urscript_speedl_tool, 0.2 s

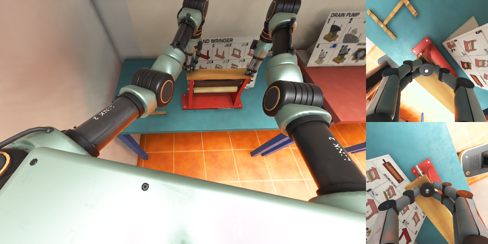R 323 434 521, 0 100 0, -43 0 -90, 24, tips 0 -23 145, 12 19 147, -12 18 147. L 42 434 549, 0 100 0, 66 0 75, 22, tips 0 21 146, 12 -18 147, -12 -19 147. Base. Camera 692, 0 87 48, 100 0 0

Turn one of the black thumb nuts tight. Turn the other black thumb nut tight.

speedl(in_tool([0.002, -0.003, 0.001, -0.02, 0.00, 1.48]), a=5) # right
rq_move(213) # right
set_thumb([0.000, 0.012, -0.002]) # right
set_index([0.000, -0.026, -0.005]) # right
set_middle([0.000, 0.008, -0.002]) # right
speedl(in_tool([-0.003, 0.000, 0.000, 0.00, 0.00, 1.50]), a=5) # left
rq_move(244) # left
set_thumb([0.000, -0.040, -0.019]) # left
set_index([0.000, 0.027, -0.010]) # left
set_middle([0.000, 0.033, -0.011]) # left
set_base([0.000, 0.000, 0.00])
